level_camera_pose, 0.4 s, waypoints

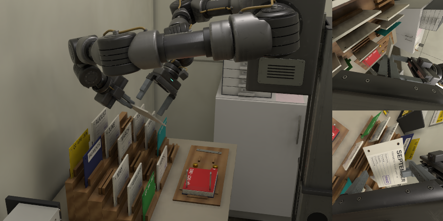R -52 535 1351, -52 73 -44, -56 -68 -47, 110. L -124 529 1341, 56 69 47, 52 -73 44, 4. Base. Camera 830, 0 38 92, 100 0 0
R487634588448573456444432453110 L469632585556569547552427544004 B500500500

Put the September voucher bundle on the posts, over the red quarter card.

R484639584447572456444431454110 L469632586556569547552427545000
